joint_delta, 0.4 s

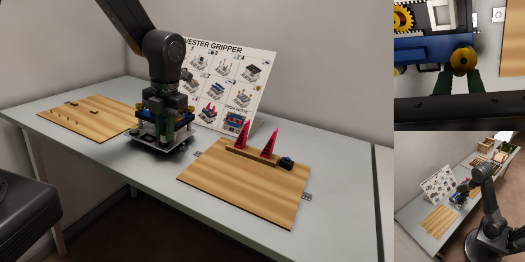R joints 24 40 101 0 39 -11, 424 -234 64, 0 0 -100, -22 -98 0, 20. Torso joints 485. Base. Camera -116 -477 399, 85 24 -47, 31 -95 7

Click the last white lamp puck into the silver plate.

R499505501502494499480 B500500500
